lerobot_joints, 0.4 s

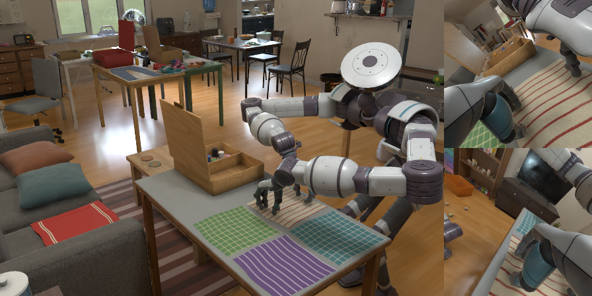R joints 120 40 -90 124 96 -55 -22, 523 52 29, 0 0 -100, -21 98 0, 40, tips 21 28 153, 30 88 155, 6 89 154. L joints 130 49 -101 108 105 -46 -27, 706 71 28, 1 -1 -100, -20 98 -1, 40, tips 21 -28 153, 30 -88 155, 6 -89 154. Torso joints 262. Base. Camera 1440 1294 915, -36 -84 -40, -91 41 -3
{"right_j1.pos": 120.0, "right_j2.pos": 40.1, "right_j3.pos": -89.7, "right_j4.pos": 124.4, "right_j5.pos": 96.2, "right_j6.pos": -54.6, "right_j7.pos": -21.7, "right_grip.pos": 34, "right_thumb_x.pos": 21.2, "right_thumb_y.pos": 27.9, "right_thumb_z.pos": 152.8, "right_index_x.pos": 29.7, "right_index_y.pos": 88.2, "right_index_z.pos": 154.7, "right_middle_x.pos": 5.9, "right_middle_y.pos": 88.6, "right_middle_z.pos": 154.1, "left_j1.pos": 129.8, "left_j2.pos": 48.5, "left_j3.pos": -100.5, "left_j4.pos": 107.8, "left_j5.pos": 104.6, "left_j6.pos": -46.2, "left_j7.pos": -26.8, "left_grip.pos": 34, "left_thumb_x.pos": 20.8, "left_thumb_y.pos": -27.9, "left_thumb_z.pos": 153.0, "left_index_x.pos": 30.0, "left_index_y.pos": -88.2, "left_index_z.pos": 154.7, "left_middle_x.pos": 5.9, "left_middle_y.pos": -88.7, "left_middle_z.pos": 154.3, "t1.pos": 261.8, "forward.pos": 0.0, "left.pos": 0.0, "turn_left.pos": 0.0}

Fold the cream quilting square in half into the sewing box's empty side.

{"right_j1.pos": 119.5, "right_j2.pos": 41.6, "right_j3.pos": -89.3, "right_j4.pos": 124.8, "right_j5.pos": 96.7, "right_j6.pos": -54.3, "right_j7.pos": -23.1, "right_grip.pos": 34, "right_thumb_x.pos": 21.3, "right_thumb_y.pos": 27.4, "right_thumb_z.pos": 152.9, "right_index_x.pos": 29.7, "right_index_y.pos": 88.4, "right_index_z.pos": 154.2, "right_middle_x.pos": 5.9, "right_middle_y.pos": 88.9, "right_middle_z.pos": 154.2, "left_j1.pos": 129.8, "left_j2.pos": 48.8, "left_j3.pos": -100.5, "left_j4.pos": 107.9, "left_j5.pos": 104.7, "left_j6.pos": -46.3, "left_j7.pos": -26.9, "left_grip.pos": 34, "left_thumb_x.pos": 20.9, "left_thumb_y.pos": -27.6, "left_thumb_z.pos": 153.1, "left_index_x.pos": 30.0, "left_index_y.pos": -88.3, "left_index_z.pos": 154.6, "left_middle_x.pos": 5.9, "left_middle_y.pos": -88.8, "left_middle_z.pos": 154.3, "t1.pos": 261.8, "forward.pos": 0.3, "left.pos": -0.1, "turn_left.pos": 0.0}
